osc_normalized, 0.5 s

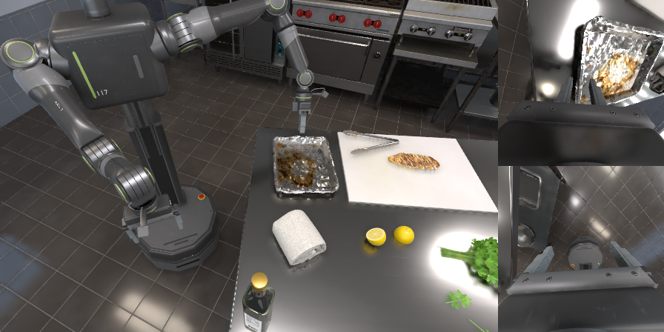R 601 8 146, 0 0 -100, 0 -100 0, 110. L 268 638 63, 41 -16 -90, 84 -33 44, 32. Camera 1060 115 834, -64 23 -73, 35 94 -1

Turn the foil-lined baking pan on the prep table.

[0.000, 0.000, 0.000, 0.000, 0.000, 0.000, -1.00, 0.031, -0.014, -0.054, 0.000, 0.000, 0.000, 0.42]
